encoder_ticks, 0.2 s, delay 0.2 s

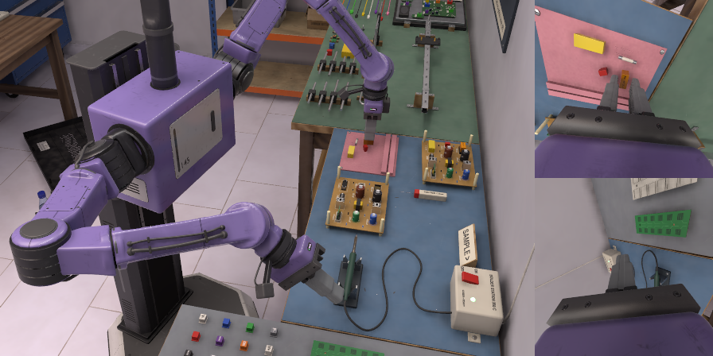R joints 115 70 68 118 52 55 119, 594 -247 953, 74 21 -64, -62 -17 -77, 0. L joints 164 30 -24 113 -17 -49 23, 400 460 841, 0 0 -100, -35 94 0, 22. Torso joints 638. Base. Camera 835 -920 1748, -39 70 -60, 87 49 -1
3359,2847,2821,3390,2637,2668,3406,0,3914,2391,1777,3339,1859,1487,2313,22,638,0,0,2048

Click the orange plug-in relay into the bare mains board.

3359,2848,2821,3391,2637,2668,3406,0,3888,2399,1780,3339,1845,1518,2308,22,638,0,0,2048
